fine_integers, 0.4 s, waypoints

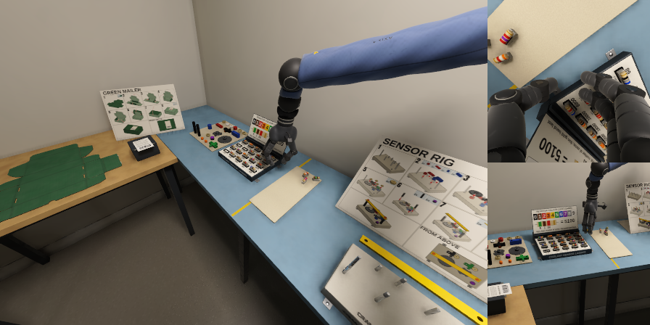R 747 -47 85, -1 3 -100, -19 98 3, 35, tips 0 -29 176, 15 28 178, -15 28 178. Camera 142 10 540, 77 13 -62, 16 -99 0
74745,-4683,8500,2952,-31250,-440,3496,0,-2941,17644,1517,2802,17816,-1517,2808,17821

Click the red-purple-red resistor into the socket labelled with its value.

71611,-13892,8186,-5493,-30880,-76,3561,0,-2919,17609,1517,2832,17818,-1517,2771,17793
